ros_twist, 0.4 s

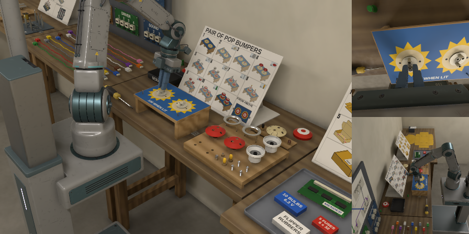R 415 70 91, -24 0 -97, -1 -100 0, 10. Base. Camera -474 -1010 821, 56 63 -53, 75 -66 1

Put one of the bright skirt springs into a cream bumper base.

twist: {linear: {x: -0.002, y: 0.004, z: -0.021}, angular: {x: 0.00, y: 0.00, z: 0.00}}
gripper: {position: 0.008}
cmd_vel: {linear: {x: 0.000, y: 0.000}, angular: {z: 0.000}}
